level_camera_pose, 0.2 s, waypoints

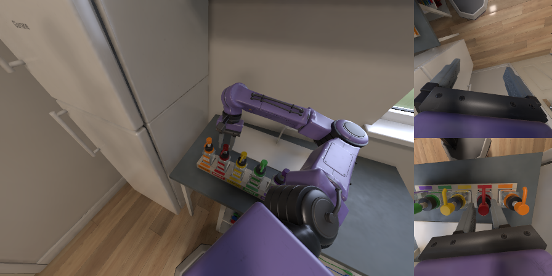R 80 442 381, -7 98 -19, -94 0 35, 34. L -399 120 26, 0 100 0, -79 0 -61, 94. Base. Head -38 46. Camera 653, 0 72 69, 100 0 0
R520611345493598481406500535034 L400530256500600500421500439094 B500500500 E500500

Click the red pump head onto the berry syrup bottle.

R518595342495599486406500535074
